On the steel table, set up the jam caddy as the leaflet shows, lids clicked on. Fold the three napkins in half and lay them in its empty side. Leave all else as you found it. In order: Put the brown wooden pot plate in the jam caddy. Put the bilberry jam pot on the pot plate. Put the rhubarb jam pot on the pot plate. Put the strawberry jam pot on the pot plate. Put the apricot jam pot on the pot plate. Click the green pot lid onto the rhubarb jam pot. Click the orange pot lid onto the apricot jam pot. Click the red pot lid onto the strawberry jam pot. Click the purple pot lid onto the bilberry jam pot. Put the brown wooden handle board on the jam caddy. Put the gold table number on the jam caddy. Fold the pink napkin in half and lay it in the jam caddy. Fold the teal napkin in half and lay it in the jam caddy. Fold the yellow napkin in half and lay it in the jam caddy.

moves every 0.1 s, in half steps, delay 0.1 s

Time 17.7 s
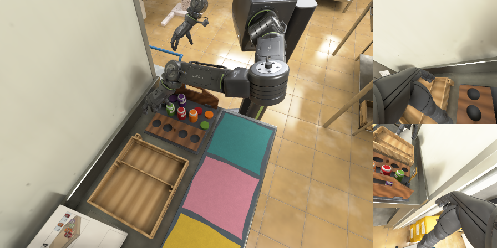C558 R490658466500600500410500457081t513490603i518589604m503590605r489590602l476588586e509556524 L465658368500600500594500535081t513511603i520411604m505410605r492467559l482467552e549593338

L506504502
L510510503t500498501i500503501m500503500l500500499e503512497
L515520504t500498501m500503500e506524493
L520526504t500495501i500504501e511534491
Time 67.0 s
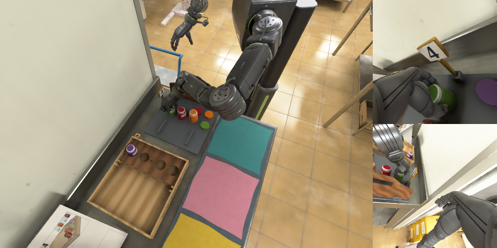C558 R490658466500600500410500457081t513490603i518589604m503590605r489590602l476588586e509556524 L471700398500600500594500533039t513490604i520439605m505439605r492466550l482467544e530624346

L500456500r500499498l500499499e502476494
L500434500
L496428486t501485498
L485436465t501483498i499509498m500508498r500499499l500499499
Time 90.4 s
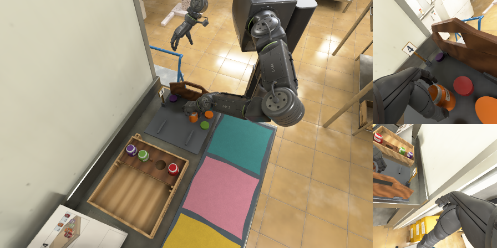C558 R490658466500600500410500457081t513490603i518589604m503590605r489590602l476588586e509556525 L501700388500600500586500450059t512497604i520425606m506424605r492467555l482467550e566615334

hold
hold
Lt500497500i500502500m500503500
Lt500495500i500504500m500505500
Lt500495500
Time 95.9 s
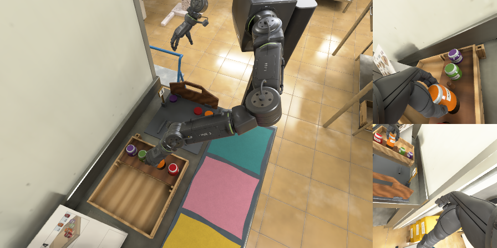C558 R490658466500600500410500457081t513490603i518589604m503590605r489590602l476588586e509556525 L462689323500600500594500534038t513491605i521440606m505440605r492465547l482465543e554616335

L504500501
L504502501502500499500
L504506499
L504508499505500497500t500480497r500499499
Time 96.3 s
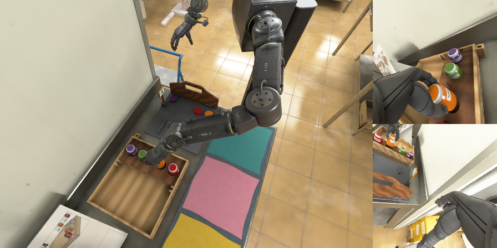C558 R490658466500600500410500457081t513490603i518589604m503590605r489590602l476588586e509556525 L463690323501600501594499534038t513491605i521440606m505440605r492465547l482465543e554616335

L504514501
L504518501
L504520501
L504522501
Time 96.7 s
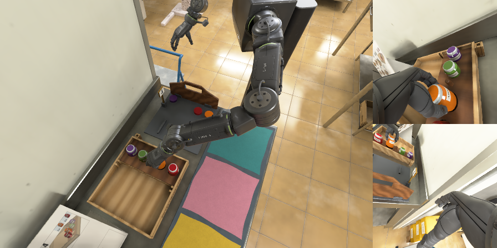C558 R490658466500600500410500457081t513490603i518589604m503590605r489590602l476588586e509556525 L463693323502600503594498534038t512491605i521440606m505440605r492464547l482465543e553617336

L503524503
L501524502
L501520502500500500500
L501518502
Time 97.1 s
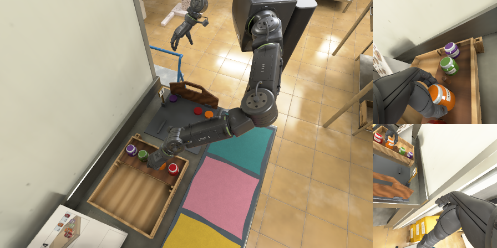C558 R490658466500600500410500457081t513490603i518589604m503590605r489590602l476588586e509556525 L463697322502600503594497534038t512491604i521440606m505440605r492464547l482465543e551619336

L501512502
L501508502
hold
hold
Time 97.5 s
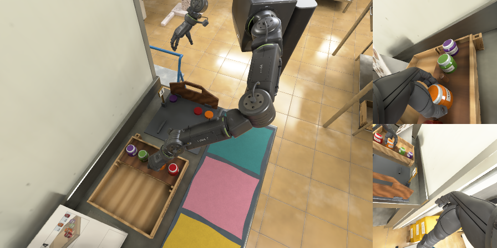C558 R490658466500600500410500457081t513490603i518589604m503590605r489590602l476588586e509556525 L463700322502600503594497534038t512491604i521440606m505440605r492464547l482465543e550620337

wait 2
Lt501490499i499505499m500505499
Lt500499500i500499500m500500501
L503498503t500501500m500499500
Lt500501500i500498500m500498500
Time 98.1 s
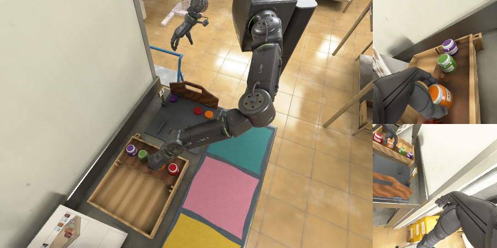C558 R490658466500600500410500457081t513490603i518589604m503590605r489590602l476588586e509556525 L463700323502600503594498534040t512492604i521439606m506439606r492464547l482465543e550620337

Lt500501500i500498500m500498499
Lt500502500i500497500m500497500
Lt500506500i500489500m500490500r500501503l500501501
Lt500504500i499491500l500502505
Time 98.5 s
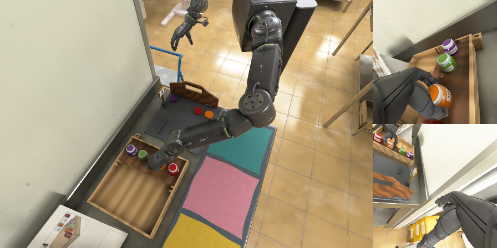C558 R490658466500600500410500457081t513490603i518589604m503590605r489590602l476588586e509556525 L463700323502600503594497534045t512494604i521436606m506437605r492464547l482465543e550620337

Lt500501500r500502506l500501504
Lt500497500r500500504
Lt500496500l500500501
Lr500500502l500500501
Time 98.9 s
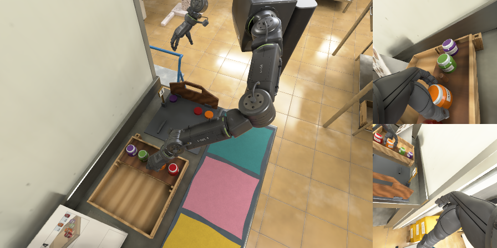C558 R490658466500600500410500457081t513490603i518589604m503590605r489590602l476588586e509556525 L463700323502600503594497534053t513494605i520428606m506428605r492465553l482467548e550620337

Ll500500501
Ll500500501
Lr500501502l501501502
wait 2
L505490504t500501500i500499500m500498500
L507480504t500502500i500498500
L505460504
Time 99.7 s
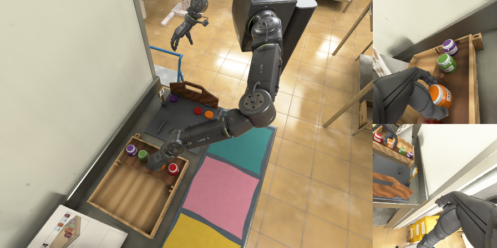C558 R490658466500600500410500457081t513490603i518589604m503590605r489590602l476588586e509556525 L463699323502600503594497534055t512494605i520427606m506427605r492466556l482468550e551619336

L505440504i500498500m500498500
L511428512500504500500
L521430521500510500500
L535450537500520500500
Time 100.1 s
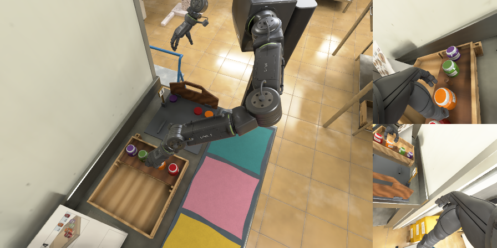C558 R490658466500600500410500457081t513490603i518589604m503590605r489590602l476588586e509556525 L465688324502600503595498532057t512495605i520426606m506425605r492466556l482468550e556615335

L550474552500530500500
L561492563500536500500
L566502567500540500500
L567506569501540502500
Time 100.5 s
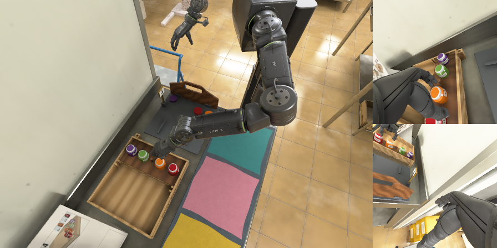C558 R490658466500600500410500457081t513490603i518589604m503590605r489590602l476588586e509556525 L474686333502600501599498513058t512496605i520426606m506425605r492466556l482468550e565612333

L567506569501540502500
L569506572502540501500
L571506572500540500500
L569506572500540500500e541488501
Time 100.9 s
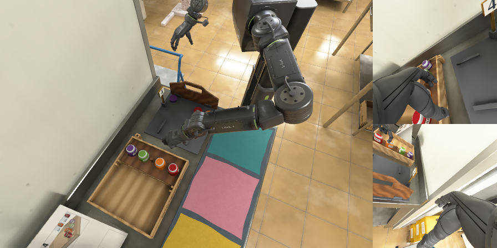C558 R490658466500600500410500457081t513490603i518589604m503590605r489590602l476588586e509556525 L485687345501600501599499490058t512496605i520426606m506425605r492466556l482468550e574609333

L567506569500540500500e539492501
L567506569500540500500
L567506569502540501500
L567506569502540501500
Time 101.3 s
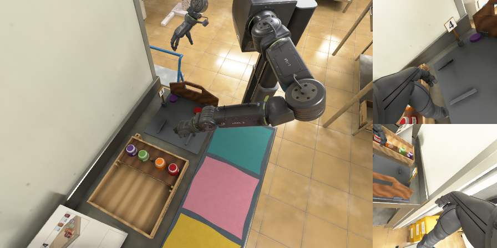C558 R490658466500600500410500457081t513490603i518589604m503590605r489590602l476588586e510556525 L496688356501600500594499467058t512496605i520426606m506425605r492466556l482468550e581607334

L569508570500540500500
L569508572500540500500
L567510571500540500500
L560518565502536501500
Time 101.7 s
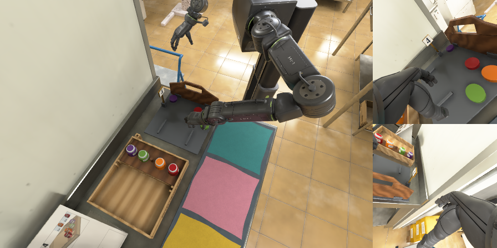C558 R490658466500600500410500457081t513490603i518589604m503590605r489590602l476588586e510556525 L507689367500600500584500446058t512496605i520426606m506425605r492466556l482468550e585605335

L554534559502530501500
L538556548
L527572537500508500500
L514574523
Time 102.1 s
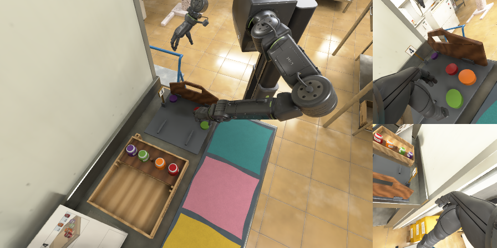C558 R490658466500600500410500457081t513490603i518589604m503590605r489590602l476588586e510556525 L514696375500600500577500436058t512496605i520426606m506425605r492466556l482468550e584605335

L508566515500502500500
L504550507
L505536506
L503520503
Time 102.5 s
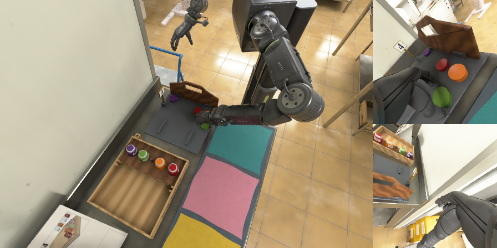C558 R490658466500600500410500457081t513490603i518589604m503590605r489590602l476588586e510556525 L515707377500600500576500435058t512496605i520426606m506425605r492466556l482468550e576610333

hold
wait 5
L499500502
hold
hold
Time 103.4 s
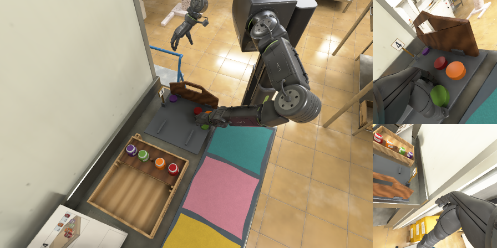C558 R490658466500600500410500457081t513490603i518589604m503590605r489590602l476588586e510556525 L515709377500600500576500435058t512496605i520426606m506425605r492466556l482468550e575611333

hold
Lt500497500i500501500m500503500
Lt500495500i500503500m500505500
hold
Lt500495500i500503500m500505500
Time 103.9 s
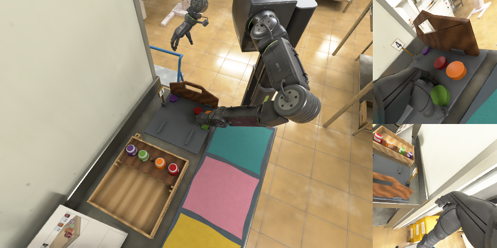C558 R490658466500600500410500457081t513490603i518589604m503590605r489590602l476588586e510556525 L515709377500600500576500435051t513492605i520428606m506429605r492466556l482468550e575611333

Lt500496500i500503500m500505500
Lt500496500i500504500m500505500
Lt500496500i500504500m500505500
Lt500496500i500504500m500505500
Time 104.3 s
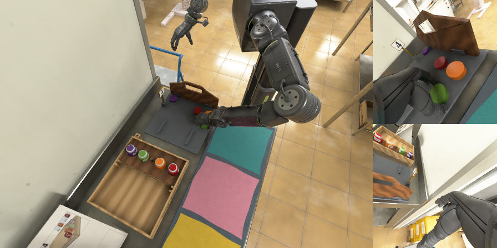C558 R490658466500600500410500457081t513490603i518589604m503590605r489590602l476588586e510556525 L515709377500600500576500435043t513488605i520431606m506434605r492466556l482468550e575611333

Lt500501500i500505500m499500500
Li500505500m500499500
Li500506500
Lt500492499i500502499m500504499r500500499
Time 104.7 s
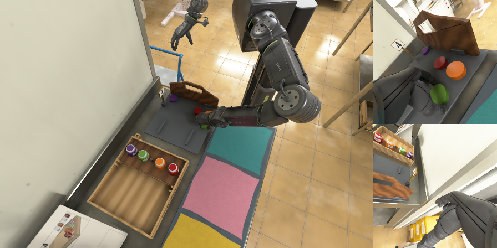C558 R490658466500600500410500457081t513490603i518589604m503590605r489590602l476588586e510556525 L515709377500600500576500435042t512490605i520436606m505434605r492466556l482468550e575611333

Lt501484498i499504499m500508498r500500498l500500498
Lt502481497i499505499m500509498r500500497
Lt501487498m500506499l501500498
Lt501487498i499508499m500507499r500500498l501499498
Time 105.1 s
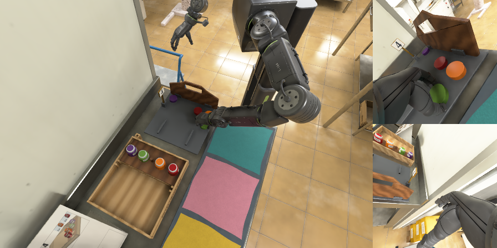C558 R490658466500600500410500457081t513490603i518589604m503590605r489590602l476588586e510556525 L515709377500600500576500435038t513486604i520435605m505436605r492466553l482467548e575611333

Lm500508498r500500498
Lt501486498r500500498l500500498
Lr500500498l500500498
Lr500500498
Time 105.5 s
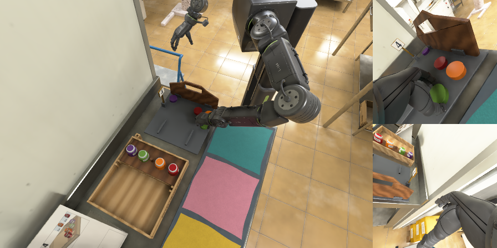C558 R490658466500600500410500457081t513490603i518589604m503590605r489590602l476588586e510556525 L515709377500600500576500435038t513487604i520436605m505436605r492466551l483467545e575611333

Lt501485497r500500498l500500498
L501490502t501484497r500500498l500499498
L502476501i499508499m500508498r500499498
L497460497500498500500
L488446492500492500500t501483497
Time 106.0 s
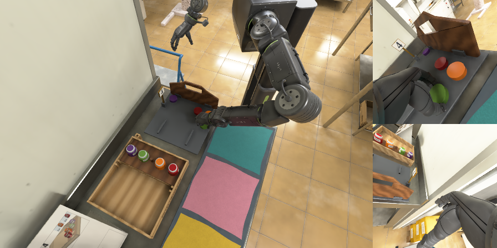C558 R490658466500600500410500457081t513490603i518589604m503590605r489590602l476588586e510556525 L515707377500600500576500435038t513486604i520436606m506436605r492466548l482466543e577610333

L467446484500484500500
L445456474500472500500i499509499m499509498r499499499l500499500
L426468466500464500500t501482496i499509498
L417474462499458502500
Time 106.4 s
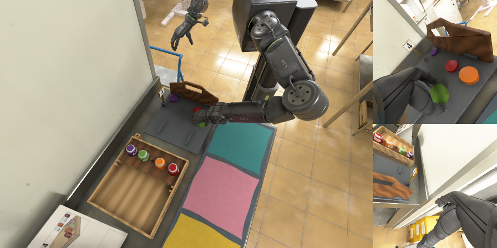C558 R490658467500600500410500457081t513490603i518589604m503590605r489590602l476588586e510556525 L509698373500600500583500444038t513486604i520436606m505436605r492465547l482465543e578608334

L415476461499456502500r500499499
L415476461499456502500
L415476461498458501500
L417476462498458501500
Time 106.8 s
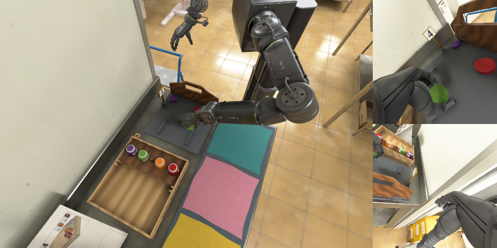C558 R490658466500600500410500457081t513490603i518589604m503590605r489590602l476588586e510556525 L494695367500600501594500466037t513486604i520436605m505436605r492464547l482465543e572611333

L415474461498458501500
L415476461499456502500
L415476461499458502500
L417476462500458500500e438510505
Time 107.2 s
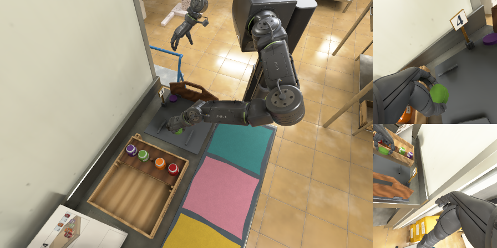C558 R490658466500600500410500457081t513490603i518589604m503590605r489590602l476588586e510556525 L479691360500600500600500491037t513486604i520436605m505436605r492464547l482465543e564614334

L417476462498458499500e433508510
L415476461498458501500e432506512
L418476460498458501500e429506515
L419478456498458501500
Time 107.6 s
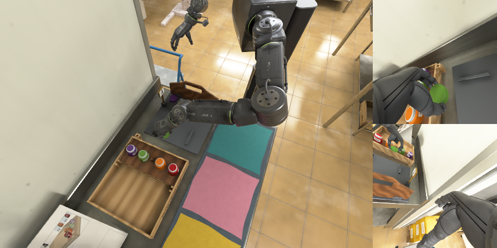C558 R490658466500600500410500457081t513490603i518589604m503590605r489590602l476588586e509556525 L465687353500600501599500515037t513486604i520436605m505436605r492464547l482465543e553615335

L426484447498466501500
L431490436498478501500
L440496433
L452498436
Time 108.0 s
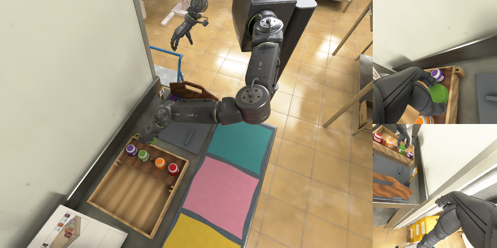C558 R490658466500600500410500457081t513490603i518589604m503590605r489590602l476588586e509556525 L452685343500600500594500533037t513486604i520436605m505436605r492464547l482465543e543616338

L463500448
L474500461t500482497m501510497
L484500475
hold
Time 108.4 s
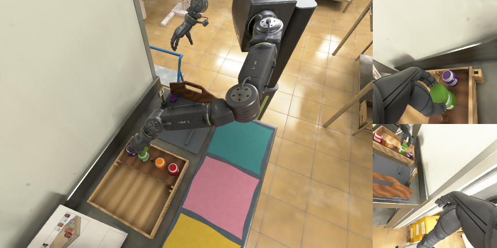C558 R490658466500600500410500457081t513490603i518589604m503590605r489590602l476588586e509556525 L445685334500600500594500534037t512486604i520436605m505437605r492464547l482465543e538617340

hold
L502498501
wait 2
L503502503
L503504503
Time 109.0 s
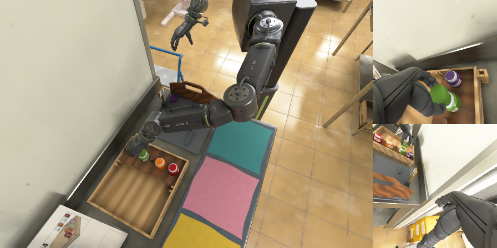C558 R490658466500600500410500457081t513490603i518589604m503590605r489590602l476588586e509556525 L444685333500600500594500534038t512487604i520436605m506437605r492464547l482465543e538617341

L503508503
L504510501
L504514501
L504514501
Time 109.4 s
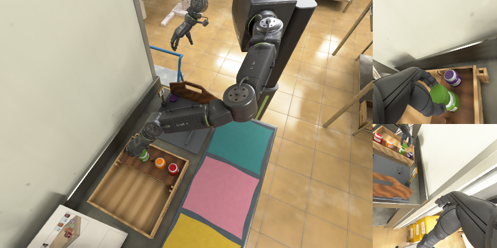C558 R490658466500600500410500457081t513490603i518589604m503590605r489590602l476588586e509556525 L444687333500600500594500534038t512487604i520436605m506437605r492464547l482465543e538618341

L503516503t502481496m499509497
L503516503501500498500
L503516503
L501514502
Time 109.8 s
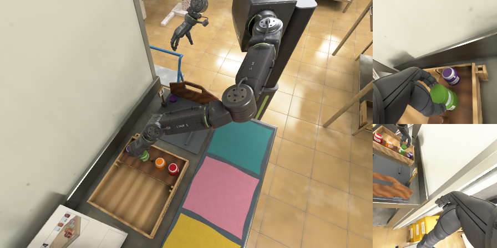C558 R490658466500600500410500457081t513490603i518589604m503590605r489590602l476588586e509556525 L445690333500600500594500534037t512487604i520436605m505437605r492464547l482465543e537619341

L501512502
L501510502
L503508503
L503506503
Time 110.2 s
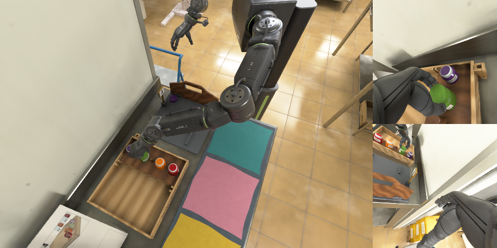C558 R490658466500600500410500457081t513490603i518589604m503590605r489590602l476588586e509556525 L445693333501600500594499534037t512486604i520436605m505437605r492464547l482465543e536620342

hold
hold
hold
hold
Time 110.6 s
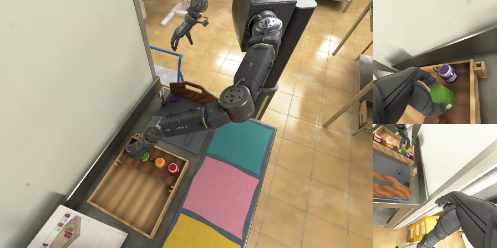C558 R490658466500600500410500457081t513490603i518589604m503590605r489590602l476588586e509556525 L445694333501600500594499534037t512486604i520436605m505437605r492464547l482465543e536620342

hold
hold
L503496503
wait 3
L503498503t502477494i499511498m500512496
L503500503t504464488i498518496m500518494r500500501
L503502503t505458482i498522494m500521491
L504504501t505457482i498523494m499523491
L501504502t505457481
